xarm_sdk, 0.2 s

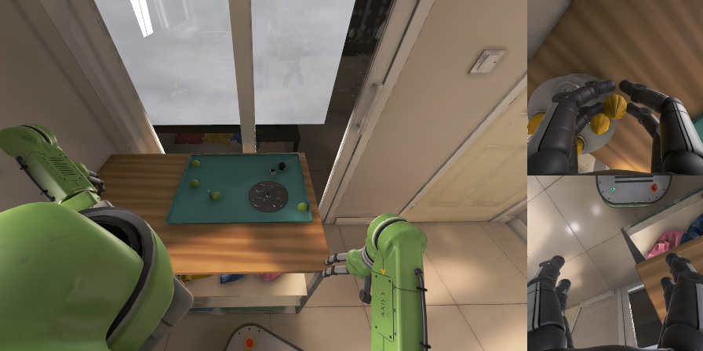R 369 -119 60, 0 0 -100, 0 100 0, 126, tips 18 -74 147, 18 74 147, -18 74 147, -18 -74 147. L 239 776 128, 8 18 -98, 93 -37 1, 3, tips 18 12 143, 18 -7 142, -18 -23 146, -18 23 146. Base. Head 25 46. Camera 105 37 664, 63 29 -72, 42 -91 0
right.set_servo_cartesian([369.4, -119.4, 60.1, 180.0, -0.1, 180.0])
right.set_gripper_position(850)
right.move_thumb(18.4, -73.8, 146.7)
right.move_index(18.4, 73.7, 146.7)
right.move_middle(-18.4, 73.7, 146.7)
right.move_ring(-18.4, -73.6, 146.7)
left.set_servo_cartesian([238.6, 775.6, 128.0, 179.7, -11.0, 68.2])
left.set_gripper_position(22)
left.move_thumb(18.4, 12.0, 142.8)
left.move_index(18.4, -7.3, 141.6)
left.move_middle(-18.4, -22.5, 146.2)
left.move_ring(-18.4, 22.7, 145.8)
base.move(0.0, 0.0, 0.0)
head.move(25.0, 45.8)

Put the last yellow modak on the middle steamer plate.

right.set_servo_cartesian([369.4, -119.3, 60.0, 180.0, -0.1, 180.0])
left.set_servo_cartesian([199.1, 804.8, 132.6, 180.1, -12.1, 69.2])
left.set_gripper_position(19)
left.move_thumb(18.4, 11.8, 142.8)
left.move_index(18.4, -7.4, 140.8)
left.move_middle(-18.4, -6.4, 140.8)
left.move_ring(-18.4, 6.9, 140.5)
base.move(0.0, 0.1, 0.0)
head.move(24.9, 45.8)
